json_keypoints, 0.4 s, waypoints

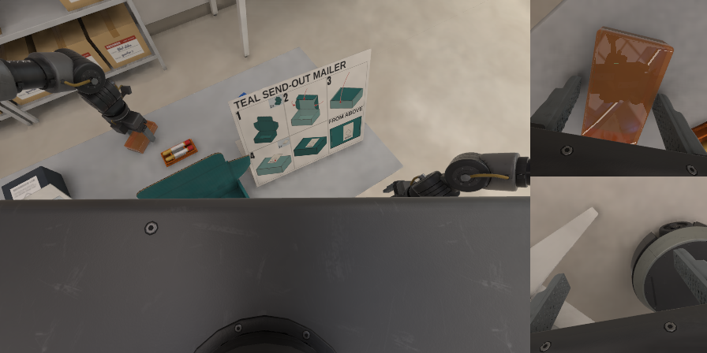R 265 -427 749, 0 0 -100, -100 0 0, 110. L 524 439 799, -1 0 -100, -31 -95 1, 76. Base. Camera 105 -1 1489, 35 0 -94, -1 -100 0
{"right": {"points": [264.9, -426.6, 869.1, 330.0, -427.0, 749.2, 200.0, -426.8, 749.1]}, "left": {"points": [524.6, 439.7, 919.1, 509.0, 393.5, 799.3, 538.6, 485.1, 798.8]}, "base": [0.0, 0.0, 0.000]}

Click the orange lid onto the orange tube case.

{"right": {"points": [264.8, -426.5, 869.2, 329.9, -427.0, 749.2, 199.9, -426.7, 749.1]}, "left": {"points": [523.6, 439.8, 918.7, 514.3, 412.7, 798.8, 531.7, 466.2, 798.6]}, "base": [0.1, 0.0, -0.001]}
